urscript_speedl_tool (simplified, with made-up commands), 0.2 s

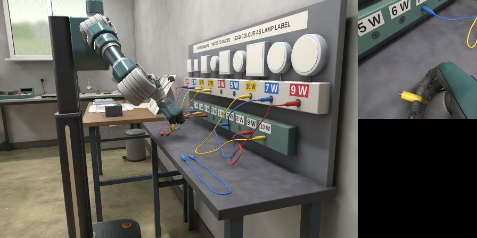R -10 236 1211, 18 84 51, 66 28 -69, 1, tips 18 34 106, 18 56 108, 6 45 63, -10 43 56, -22 42 51. Base. Camera 1085, 0 18 98, 100 3 0

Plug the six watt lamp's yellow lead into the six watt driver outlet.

speedl(in_tool([0.079, 0.217, -0.041, -0.22, 0.11, 0.68]), a=5)
rq_move(255)
set_thumb([0.000, 0.000, 0.000])
set_index([0.000, 0.000, 0.000])
set_middle([0.000, 0.000, 0.000])
set_ring([0.000, 0.000, 0.000])
set_little([0.000, 0.000, 0.000])
set_base([0.000, 0.000, 0.00])
